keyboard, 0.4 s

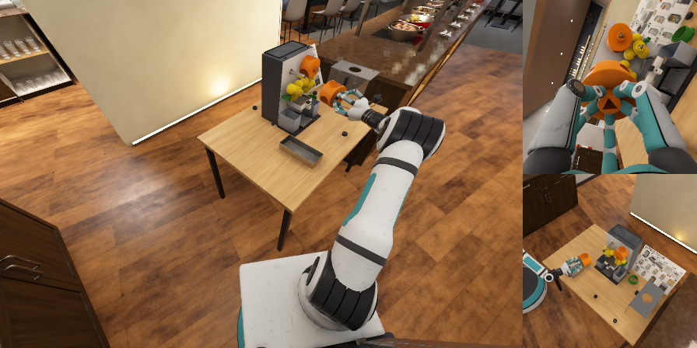R 369 496 842, -52 1 85, -41 87 -26, 29, tips 0 -23 145, 21 -7 145, 13 18 145, -13 18 145, -22 -7 145. Base. Head -9 52. Camera 823, 0 78 62, 100 0 0

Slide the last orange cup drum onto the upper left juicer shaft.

> d3 f1 w1 x15 B 13 -94 6.4
